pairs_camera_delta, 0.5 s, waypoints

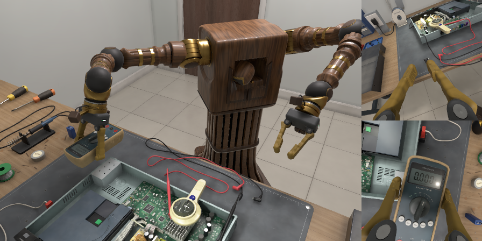R -273 84 827, -21 94 25, -80 -32 51, 88. L 290 83 774, -57 79 -24, -74 -37 56, 24. Camera 644, -3 -82 -58

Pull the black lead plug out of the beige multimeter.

R: position x=-91 y=+40 z=+33 rotation rx=-0.1 ry=-3.5 rz=-2.2 grip=-9 | L: position x=+0 y=+0 z=+0
